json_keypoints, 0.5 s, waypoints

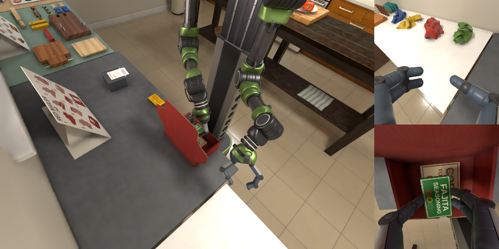R 377 214 116, 12 3 -99, -1 -100 -3, 48, tips 0 -31 145, 12 34 147, -12 35 146. L 475 532 216, 55 56 -62, 57 -79 -20, 45, tips 0 32 130, 12 -31 131, -12 -30 131. Base. Camera 798 542 864, -44 -41 -80, -76 65 8
{"right": {"points": [362.2, 211.0, 235.4, 377.5, 248.2, 117.3, 376.7, 179.9, 115.4], "thumb": [0.0, -31.2, 144.8], "index": [11.5, 33.9, 146.9], "middle": [-11.5, 34.6, 146.4]}, "left": {"points": [408.7, 465.7, 291.1, 493.2, 506.4, 209.5, 456.1, 558.1, 222.8], "thumb": [0.0, 31.6, 129.7], "index": [11.5, -30.8, 130.7], "middle": [-11.5, -30.3, 130.5]}, "base": [0.0, 0.0, 0.000]}

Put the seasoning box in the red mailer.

{"right": {"points": [369.1, 241.5, 229.0, 379.5, 268.4, 109.5, 379.4, 215.1, 109.3], "thumb": [0.0, -8.6, 138.0], "index": [11.5, 10.2, 140.9], "middle": [-11.5, 17.4, 143.3]}, "left": {"points": [408.5, 465.5, 291.3, 493.1, 506.1, 209.7, 455.9, 558.0, 223.0], "thumb": [0.0, 31.8, 129.8], "index": [11.5, -30.9, 130.6], "middle": [-11.5, -29.7, 130.5]}, "base": [0.0, 0.1, 0.000]}
